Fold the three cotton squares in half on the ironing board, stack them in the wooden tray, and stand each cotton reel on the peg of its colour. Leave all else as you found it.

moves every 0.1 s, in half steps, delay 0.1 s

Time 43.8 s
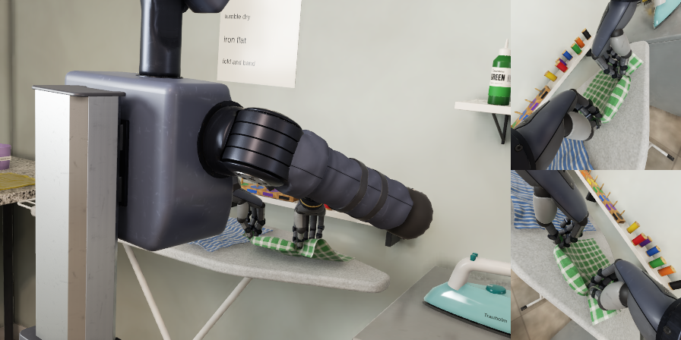C511 R534618611500600500503500600000t516548621i524558626m503557625r488552621l473553609e571570515 L503618625507600504413508451000t514453621i521442626m503443624r488447622l472445609e398572626

R503468502 L503466514496500507500
R503470502 L503470514497500508500
R503472502 L501474513497500508500
R503476502 L501478510496500507500
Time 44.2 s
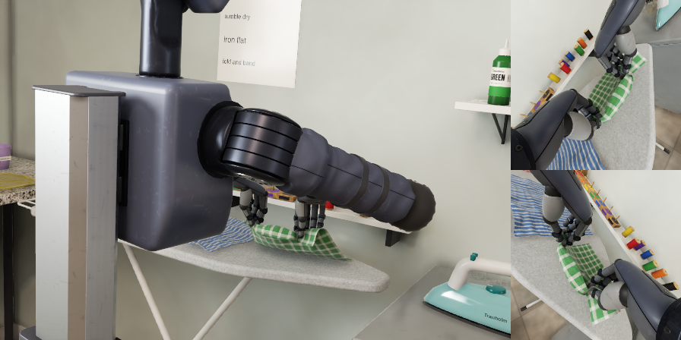C511 R534611611500600500503500600000t516548621i524558626m503557625r488552621l473553609e572567516 L503610628502600501413503451000t514453621i521442626m503443624r488447622l472445609e400569628

R502484501 L500486507
L499494504
hold
hold
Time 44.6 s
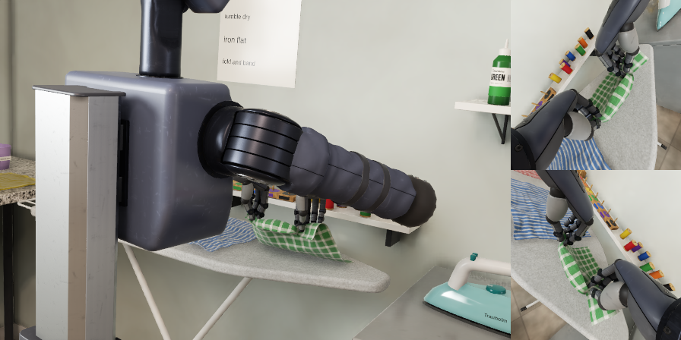C511 R534608612500600500503500600000t516548621i525558626m503557625r488552621l473553609e572565517 L504608629500600500413500451000t514453621i521442626m503443624r488447622l472445609e402567629

R503500499
R506496502 L502496504
R509490504 L506490509
R512486508 L510488514
R513486509 L512488518
